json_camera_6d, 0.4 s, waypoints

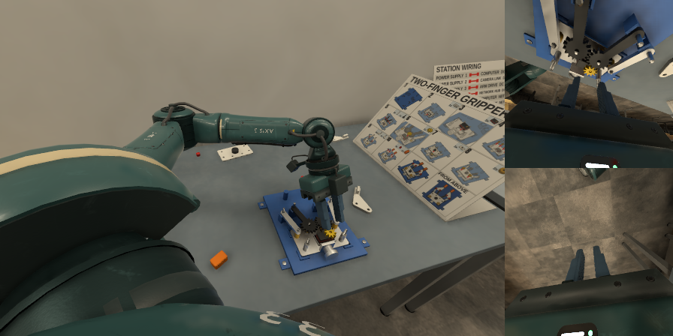R 459 324 102, 0 77 64, -26 -62 74, 18. L 187 121 479, 25 94 22, 87 -32 39, 33. Base. Head 46 40. Camera 483, 0 -76 -64
{"right": {"position": [0.459, 0.324, 0.102], "rotation": [-0.966, 0.166, -0.197, -0.257, -0.619, 0.742], "gripper": 0.018}, "left": {"position": [0.187, 0.121, 0.479], "rotation": [-0.433, -0.095, 0.897, 0.867, -0.317, 0.385], "gripper": 0.033}, "base": [0.000, 0.000, 0.000], "head": [0.809, 0.701]}

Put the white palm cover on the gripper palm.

{"right": {"position": [0.458, 0.324, 0.102], "rotation": [-0.964, 0.170, -0.204, -0.266, -0.617, 0.741], "gripper": 0.018}, "left": {"position": [0.136, 0.051, 0.517], "rotation": [-0.615, -0.129, 0.778, 0.761, -0.355, 0.543], "gripper": 0.041}, "base": [0.000, 0.000, -0.001], "head": [0.802, 0.701]}
